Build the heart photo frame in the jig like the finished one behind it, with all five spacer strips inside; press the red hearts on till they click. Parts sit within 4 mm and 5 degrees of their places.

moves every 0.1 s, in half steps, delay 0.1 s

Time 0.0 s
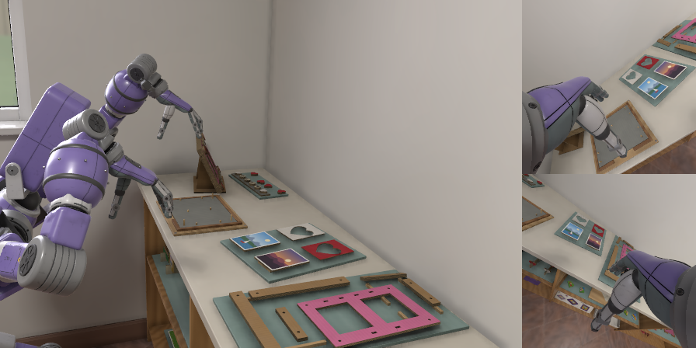C517 R436606523500600500595500531096t515488623i521606624m504606625r487607622e411609461 L441586634500600500405500469096t515512623i521394624m504394625r487393622e373590656

hold
R500496500 L500496500
R498488500e498488500 L498486500e509498496
R498476500e496478499 L496476497e511490494
R498466500e494468499 L496468499e507480493
R498458500e496462501 L498458500e508472489
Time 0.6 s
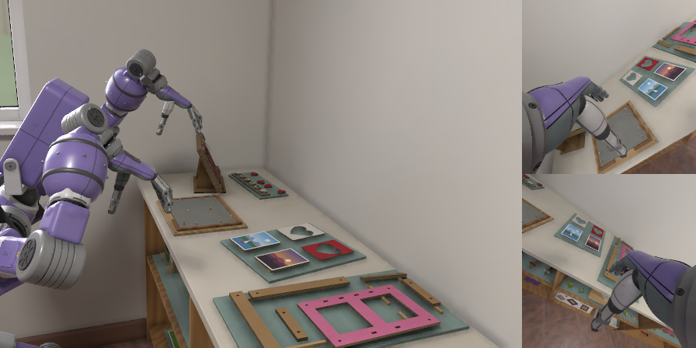C517 R435602523500600500595500531096t515488623i521606624m504606625r487607622e410607461 L440582634500600500405500469096t515512623i521394624m504394625r487393622e374589655

R498452500500500498500e497458504 L500450500e507464485
R500448500e497454506 L500446500500500498500e505458485
R500450500e497454504 L500450500e503458486
R500454500e495456503 L500454500e500460488
R500460500e496460501 L500460500e500462490
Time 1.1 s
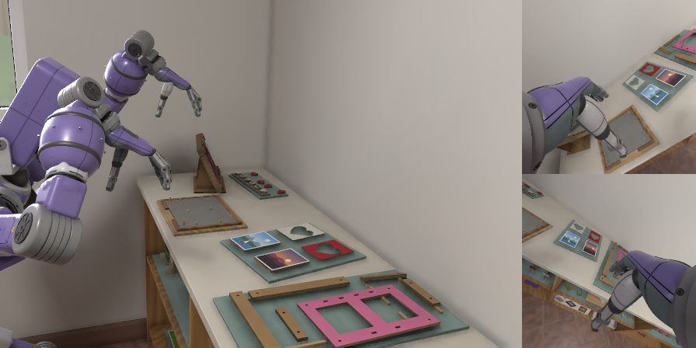C517 R435588523501600500595499531096t515488623i521606624m504606625r487607622e409595462 L440568634501600500405501469096t515512623i521394624m504394625r487393622e375579651

R500464500e496464501 L500464500e500466492
R500466500e496466501 L502466500e501468492
R500462500e498462502 L502462500e502464490
R502458500e496460501 L500458500e500460490
R502460500e496460501 L500460500e500462492
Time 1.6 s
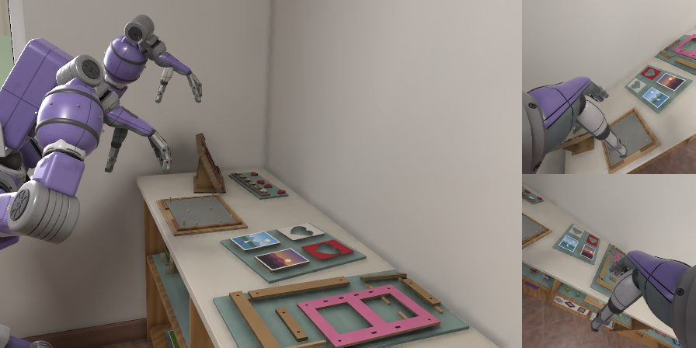C517 R435578523501600500595499531096t515488623i521606624m504606625r487607622e408585463 L440558634501600500405501469096t515512623i521394624m504394625r487393622e375569649

R500460500e496460501 L500462500e500462492
R500460500e498462502 L502460500e500462490
R500460500e498462502 L502460500e500462490
R500462500e496462501 L500462500e500462492
R500464500e498464502 L500464500e499464494
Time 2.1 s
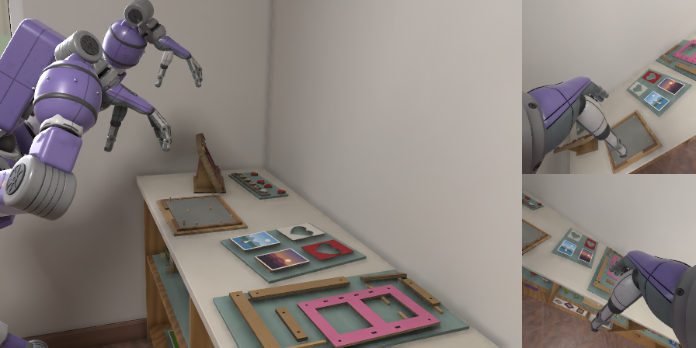C517 R435566523501600500595499531096t515488623i521606624m504606625r487607622e407574463 L440547634501600500405501469096t515512623i521394624m504394625r487393622e375558646

R502460500e498460502 L500460500e500460492
R502458500e498458502 L502460500e500460490
R500462500e498462502 L502462500e500462490
R500464500e498464502 L502464500e500462492
R502472500500500502500e496468499 L502472500e500470498
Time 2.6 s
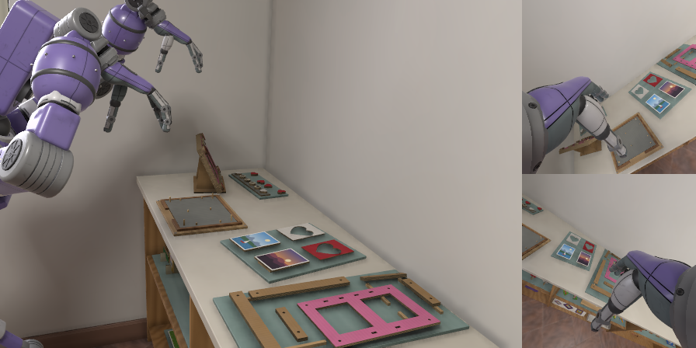C517 R435556523501600500595499531096t515488623i521606624m504606625r487607622e406563464 L440536634501600500405501469096t515512623i521394624m504394625r487393622e375548644

R502484500e497476495 L502486500500500502500e502482502
R502494500
hold
L500500500
hold
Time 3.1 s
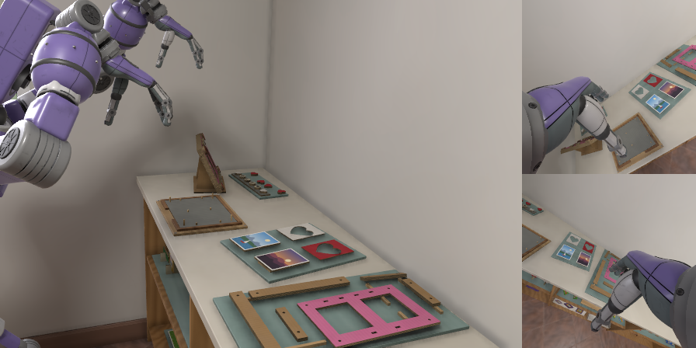C517 R436553523500600500595500531096t515488623i521606624m504606625r487607622e406559463 L441534634500600500405500469096t515512623i521394624m504394625r487393622e375544644

hold
E501501
E516507
E545518
E578532
E604543
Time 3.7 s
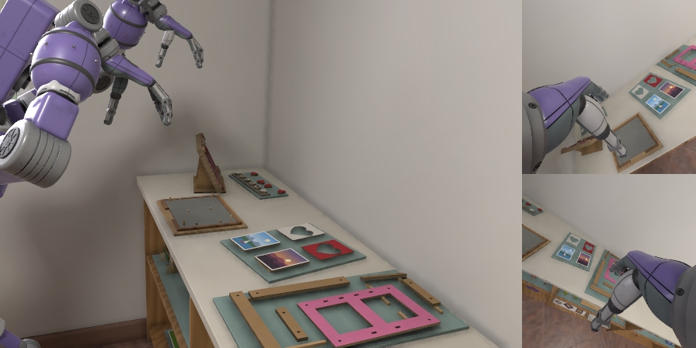C517 R436553523500600500595500531096t515488623i521606624m504606625r487607622e406558463 L441533634500600500405500469096t515512623i521394624m504394625r487393622e375544644

E613547
E603543
E574531
hold
hold
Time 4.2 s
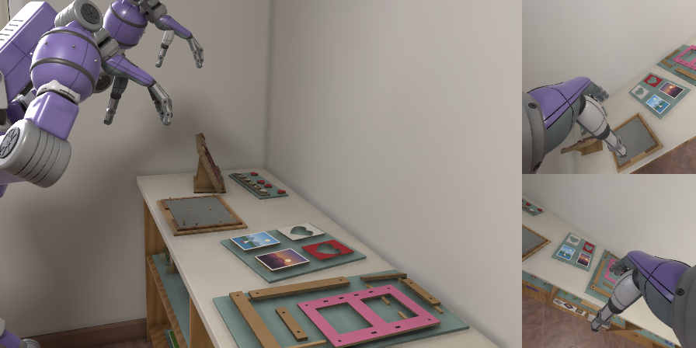C517 R436553523500600500595500531096t515488623i521606624m504606625r487607622e406558463 L441533634500600500405500469096t515512623i521394624m504394625r487393622e375544644

hold
hold
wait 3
Lt500501500i500498500
Lt500507497i500492496m500495498r500498499
Lt498514492i500483490m500489493r500491495
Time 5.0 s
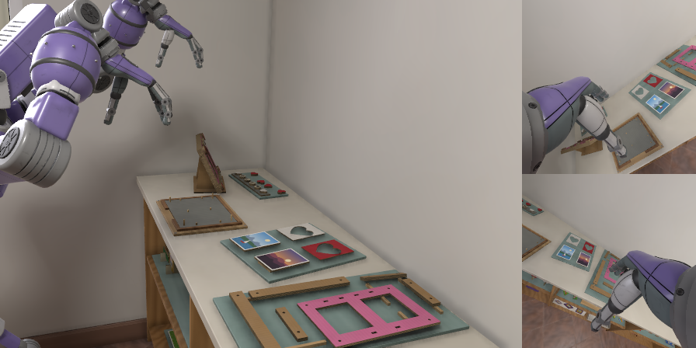C517 R436553523500600500595500531096t515488623i521606624m504606625r487607622e406558463 L441533634500600500405500469096t515513623i521394624m504394625r487393622e375544644

Lt500519488i500479485m500481487r500488492
Lt500517488i500483487m500482486r500481486
Lt501510491i500491491
Li500496495m500494495r500490492
Lt500502497
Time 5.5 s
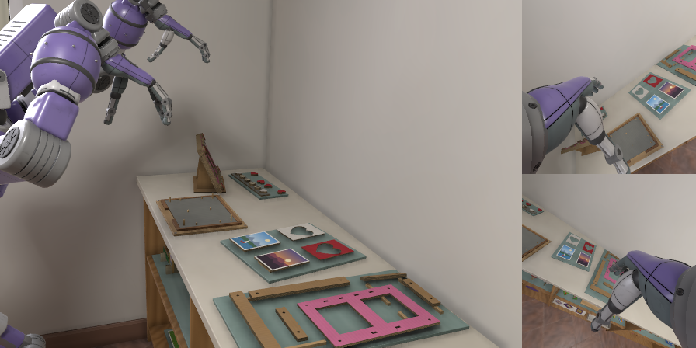C517 R436553523500600500595500531096t515488623i521606624m504606625r487607622e406558463 L441533634500600500405500469096t515535608i521371609m504371609r487372607e375544644

hold
B502499498
B506496494
B512492488
B519487480
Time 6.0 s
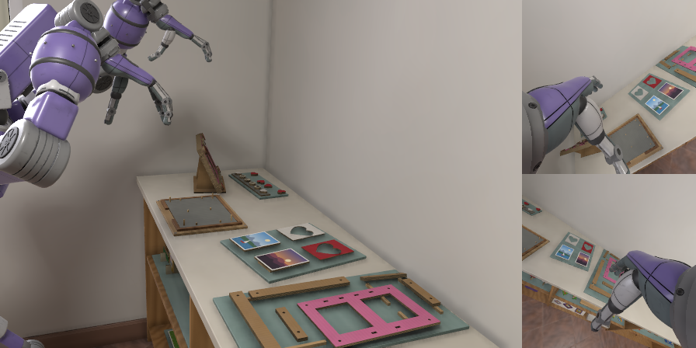C517 R437553521501600500596499530096t515488623i521606624m504606625r487607622e406558462 L443533633500600500404500470096t515537606i521371607m504370608r487369605e377544643

B526482474
B532478468
B537474462
B542470457
B546467453
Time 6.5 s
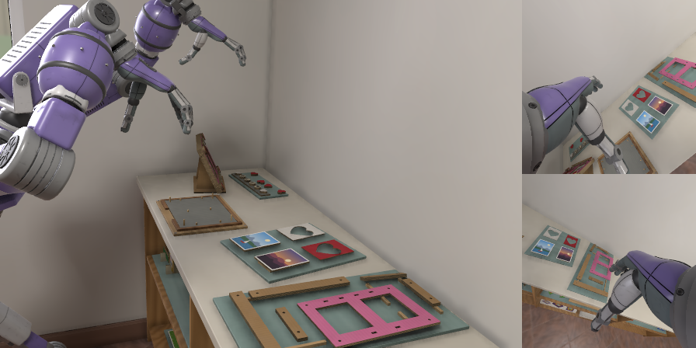C517 R451553501501600500598499518096t515488623i521606624m504606625r487607622e413558448 L471533611500600500402500482096t515537606i521371607m504370608r487369605e403544630

B548465450
B552462445
B553461444
B555459442
B555459443
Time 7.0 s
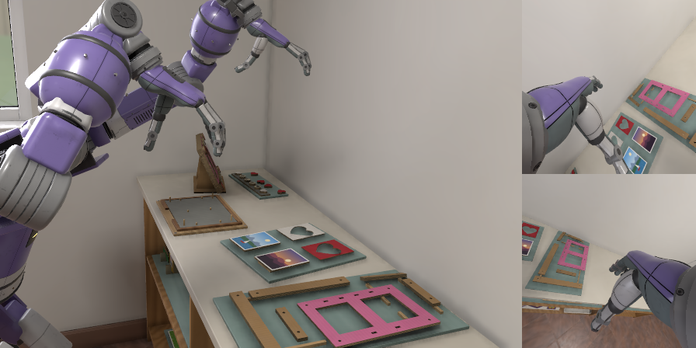C517 R471553462501600500600499498096t515488623i521606624m504606625r487607622e422558418 L512533566500600500400500502096t515537606i521371607m504370608r487369605e448544599

B555459442
B553461444
B552462445
B551463447
B547466452
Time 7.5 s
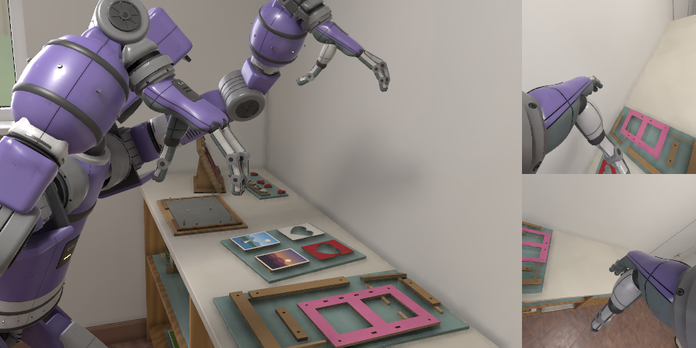C517 R482553417500600500597499477096t515488623i521606624m504606625r487607622e425558384 L544533509500600500403500523096t515537606i521371607m504370608r487369605e490544556

B543469455
B538473460
B533477466
B529480471
B522485477
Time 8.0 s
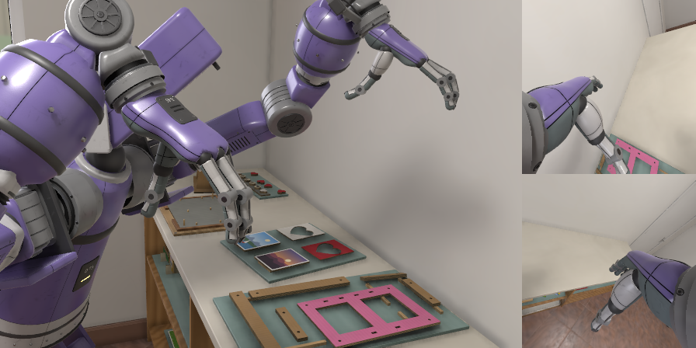C517 R484553383500600500593500462096t515488623i521606624m504606625r487607622e423558359 L560533465500600500408500538096t515537606i521371607m504370608r487369605e514544517

B516489483
B509494490
hold
hold
hold
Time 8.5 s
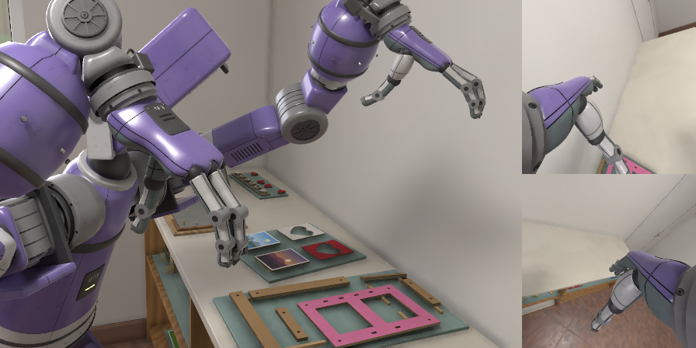C517 R483553374500600500591500458096t515488623i521606624m504606625r487607622e421558351 L563533453500600500409500542096t515537606i521371607m504370608r487369605e521544504

hold
hold
L509520515500502500500t500496504i500504504m500504504r500504504e509512527
L515540534502506498500t500495505i500505504m500505504r500505504e514524560
L521556548502510498500i500505504m500505504r500505504e516532576
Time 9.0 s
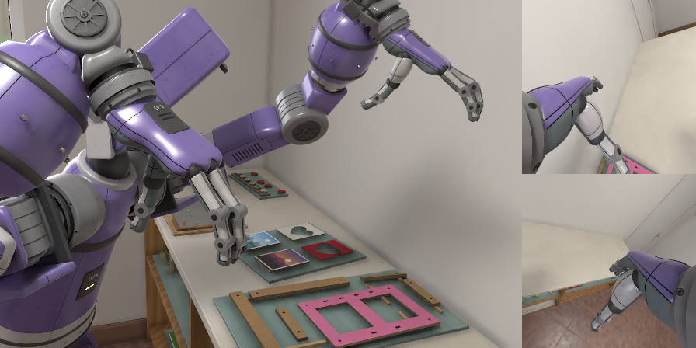C517 R483553374500600500591500458096t515488623i521606624m504606625r487607622e421558351 L564536455500600500410500543096t515535608i521373609m504372610r487372607e521545507

L525566553502512500500t500497503i500505504m500505504r500505504e509534589
L526576557502514500500t500497502e505540593
L528580561502514498500t500497502
L532584565502516498500t500499500
L532580563502516498500t500492504i500506502m500504501
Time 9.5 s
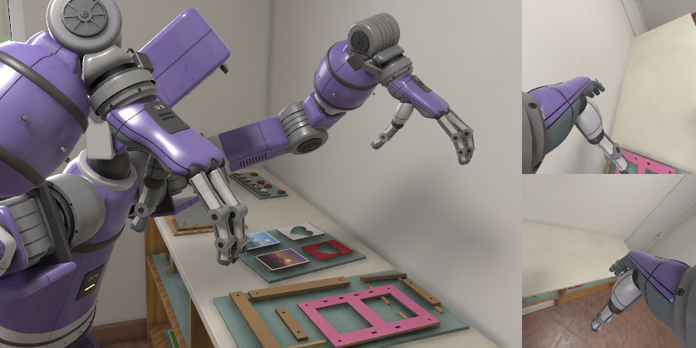C517 R483553374500600500591500458096t515488623i521606624m504606625r487607622e421558351 L571556471502600503416501554096t515529613i521379614m504378615r487378612e524556530

L530582563504516498500t500499501i500501500m500501500
L528580563504518498500t500495503i500503502m500502501
L530582563502518496500t500489505i500506503m500504501
L532584565502518496500t500502499i500497499m500498500
L532584565504518496500t500506497i500495498
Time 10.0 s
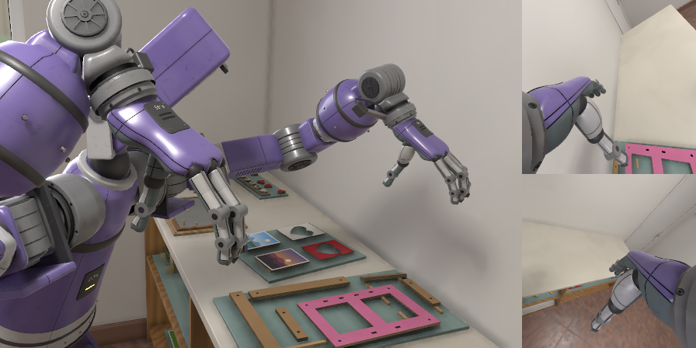C517 R483553374500600500591500458096t515488623i521606624m504606625r487607622e421558351 L580578488506600505426501567096t515520618i521385617m504382616r487378612e521572547

L530582565504518496500m500497499
L530580563502516496500
L530582563502518496500
L530584563502518498500
L530584565502518496500
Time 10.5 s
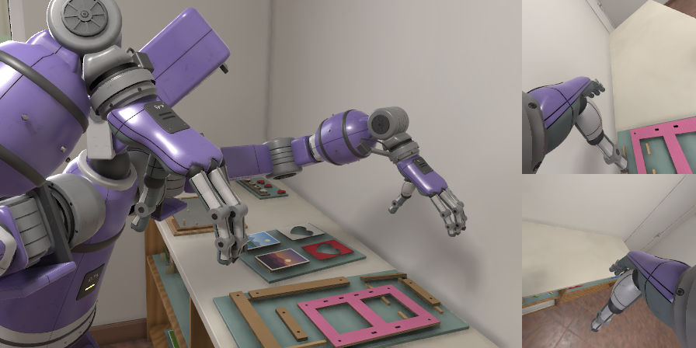C517 R483553374500600500591500458096t515488623i521606624m504606625r487607622e421558351 L588601506510599507439501579096t515528614i521379615m504378615r487378612e515582559

L528580563502516496500
L530582565502516496500
L530582563502516496500
L530582563502516496500
L528578561502516496500
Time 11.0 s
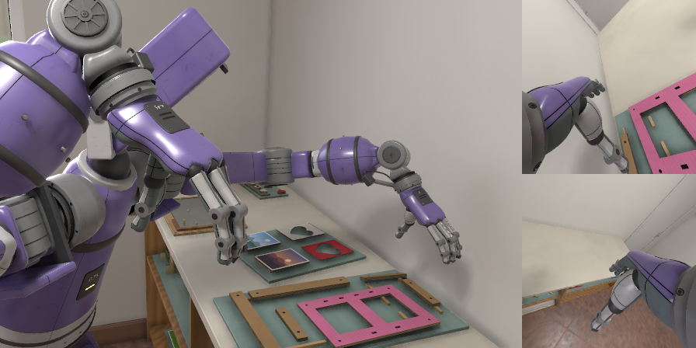C517 R483553374500600500591500458096t515488623i521606624m504606625r487607622e421558351 L597624523514599506452501588096t515528614i521379615m504378615r487378612e511588562

L527572555502514496500e510514479
L521564548502510496500
L520552542502508496500
L517544534502508498500
L514534525500506498500
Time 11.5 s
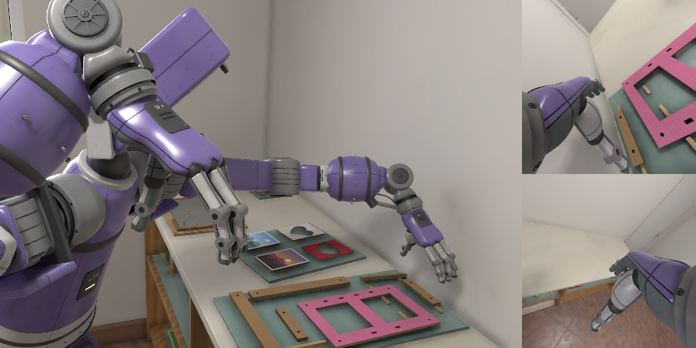C517 R483553374500600500591500458096t515488623i521606624m504606625r487607622e421558351 L603641537518598505462502592096t515528614i521379615m504378615r487378612e515593556

L508522517
L503510508
L502502502502500500500
hold
L500500500
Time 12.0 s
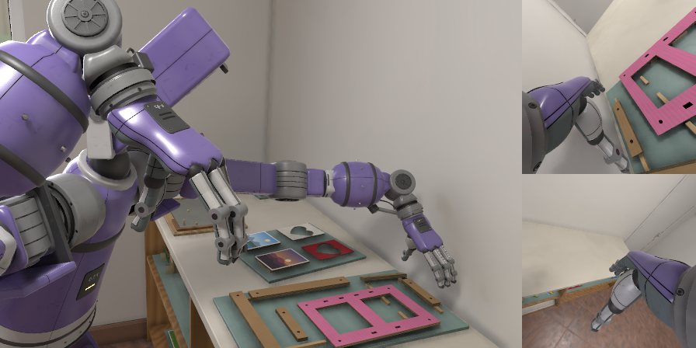C517 R483553374500600500591500458096t515488623i521606624m504606625r487607622e421558351 L605645540518598505464502593096t515528614i521379615m504378615r487378612e519593550

hold
hold
hold
L498520502
L496540504
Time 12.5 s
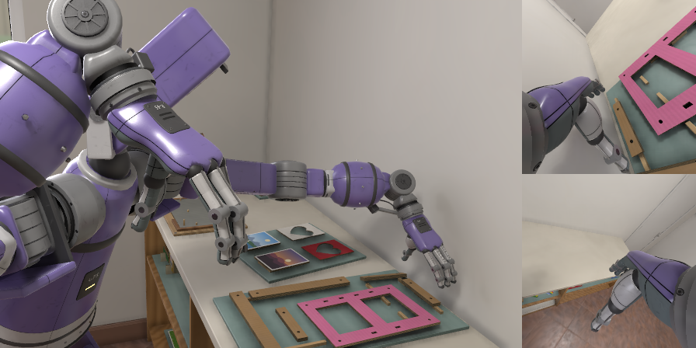C517 R483553374500600500591500458096t515488623i521606624m504606625r487607622e421558351 L605646540518598505464502593096t515528614i521379615m504378615r487378612e519593550

L498550504
L500546502
L498538500
L500526502
L500514502
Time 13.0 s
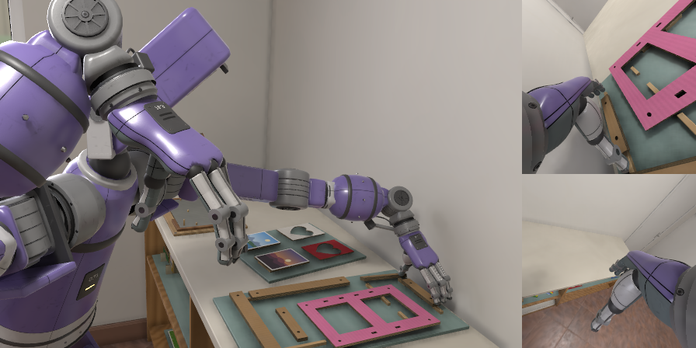C517 R483553374500600500591500458096t515488623i521606624m504606625r487607622e421558351 L604657541518598505464502593096t515528614i521379615m504378615r487378612e520597546

hold
L500500500
hold
Lt500497502i500503502m500502502r500503502
L500502500502500500500t500495503i500506504m500508506r500505504
L500504500m500505504r500505504
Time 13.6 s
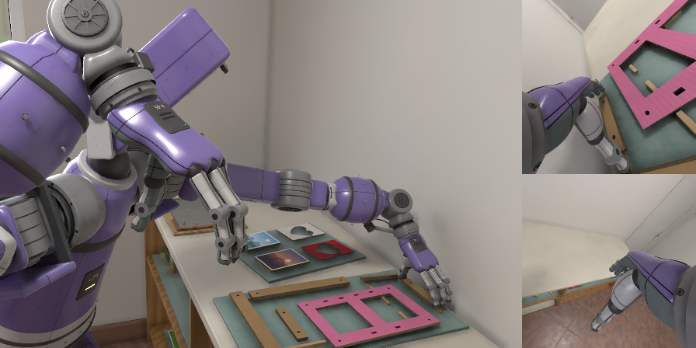C517 R483553374500600500591500458096t515488623i521606624m504606625r487607622e421558351 L604658541518598505464502593096t515527614i521380615m504379616r487378612e521597543

L500502500502500500500i500505503m500505503r500505503
Lt500498501i500505503m500504502r500506503
Lt501500500i500501500m500501500r500506503
Lt500501498i500499499
Lt500501499m500499499
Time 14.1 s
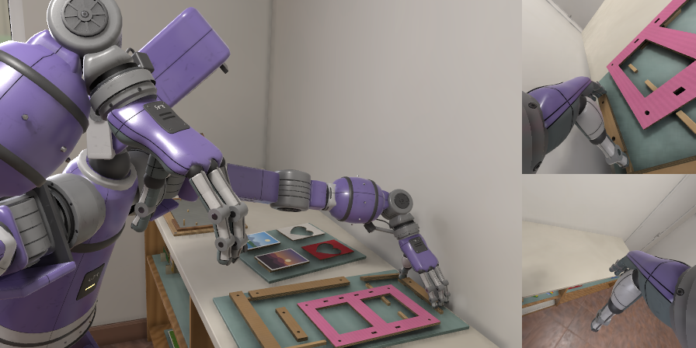C517 R483553374500600500591500458096t515488623i521606624m504606625r487607622e421558351 L604659541518598507464500593096t515524617i521386619m504386621r488388618e521597544

Lt499499500i500502501m500501501r500502502
L500498500
L500482500t500499501m500502501
L500466500500498500500
L502462502500490502500
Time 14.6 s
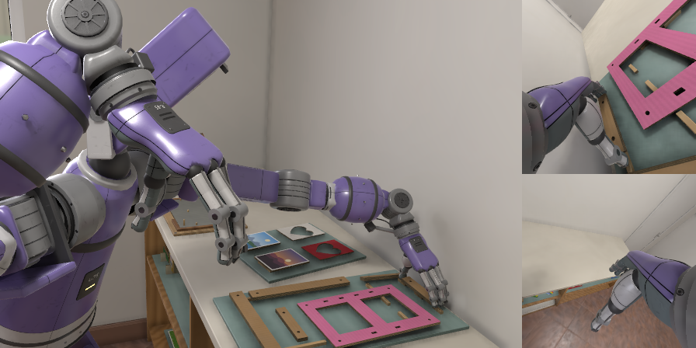C517 R483553374500600500591500458096t515488623i521606624m504606625r487607622e421558351 L604657541518598507464500593096t515523616i521386619m504386621r488391621e520597545

L502468504498482502500
L501472506498474502500
L503474510496470504500
L505478515496470504500
L504484517496470502500
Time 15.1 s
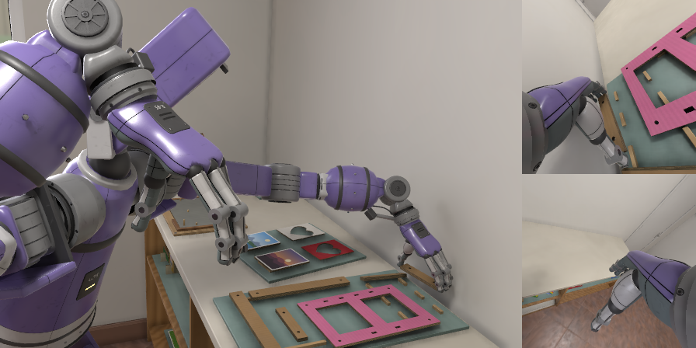C517 R483553374500600500591500458096t515488623i521606624m504606625r487607622e421558351 L604648542514599508447501585096t515523617i521386619m504386621r488391621e515596555

L504488520496470502500
L506490523498470502500e492488517
L508494525498468502500e492486515
L508496525496468502500
L509498529496470502500
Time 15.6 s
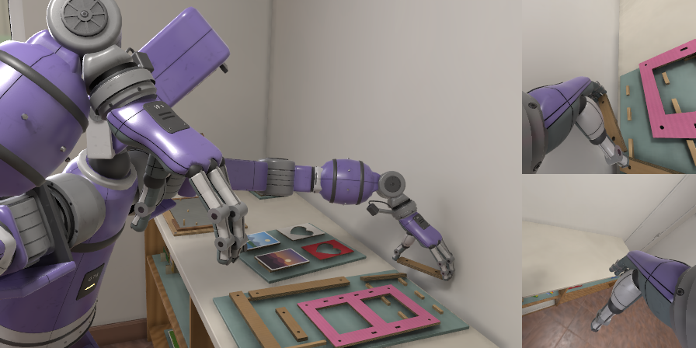C517 R483553374500600500591500458096t515488623i521606624m504606625r487607622e421558351 L605645547510599509426501567096t515523617i521386619m504386621r493391621e512594560

L511500535498470502500t501500500i501501501r491499500
L514500540498470500500t500499500i500501501r490498500
L518502544498472500500
L519502548498472500500
L521502554498470502500t499500500
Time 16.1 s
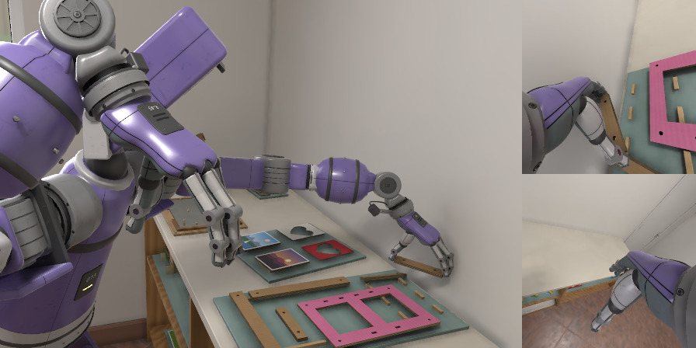C517 R482553373501600500591499458096t515488623i521606624m504606625r487607622e421558351 L605645548507599508416502554096t516523616i521386620m507386621r498397622e510593562

L523502553498472502500
L507508507500500500500
hold
hold
L507504507498488504500
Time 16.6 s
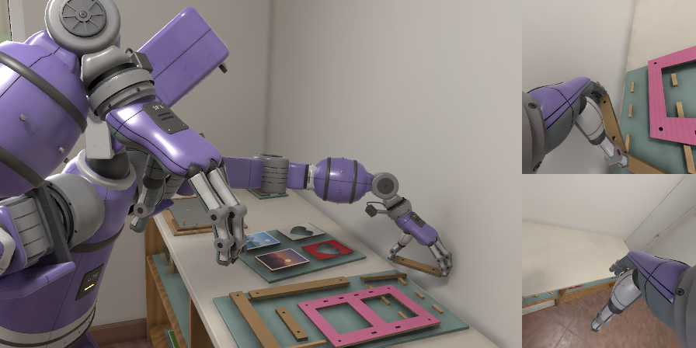C517 R483553375500600500591499458096t515488623i521606624m504606625r487607622e421558351 L604645549509599508417503556096t515524616i521386620m506386621r496398622e508593565

hold
hold
L507504509
L505504507
L503502506
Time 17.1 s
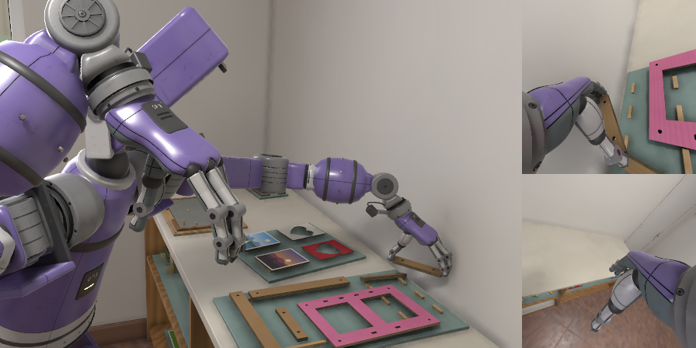C517 R483553374501600500591499458096t515488623i521606624m504606625r487607622e421558351 L604645549509599507416503554096t515524616i521386620m505386621r495398622e508593565

L503502506
L503502506
L502502504
L502500504
L502500504
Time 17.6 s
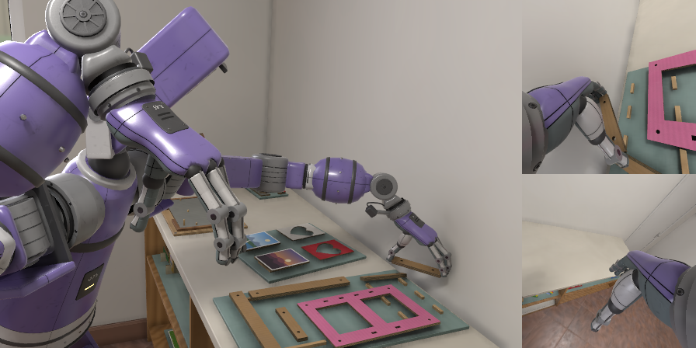C517 R483553374500600500591500458096t515488623i521606624m504606625r487607622e421558351 L603645548508599507415503553096t515524616i521386620m504386621r493395622e508593565

L500500504
L498500502
L494500501
L488500499
L482500494
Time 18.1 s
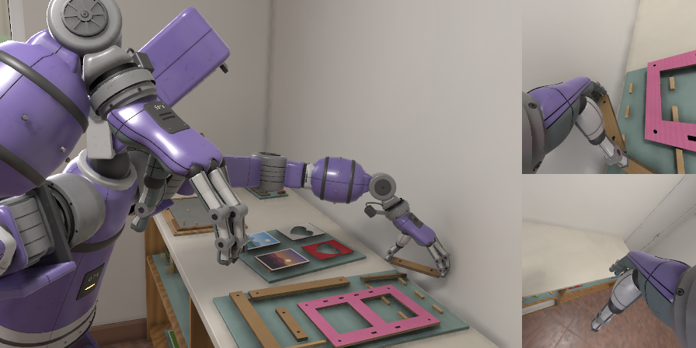C517 R483553374500600500591500458096t515488623i521606624m504606625r487607622e421558351 L602646548507599507415503553096t515524616i521386620m504386621r489392621e506592567

L477500490
L471500487
L467500487
L467500487
L465500486
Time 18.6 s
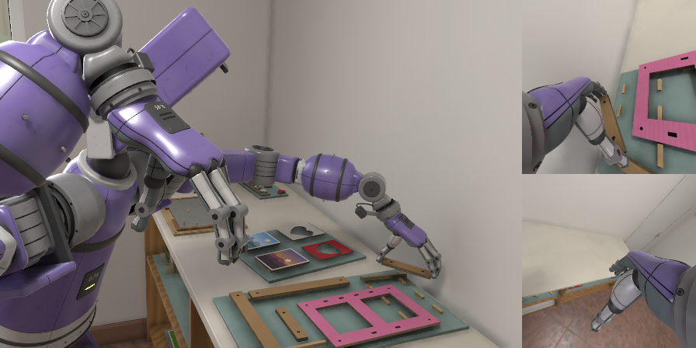C517 R483553374500600500591500458096t515488623i521606624m504606625r487607622e421558351 L596645545507599507415503552096t515524616i521386620m504386621r487391621e501590573

L469500487
L471500487
L475500489
L480500494500500502500
L490500495
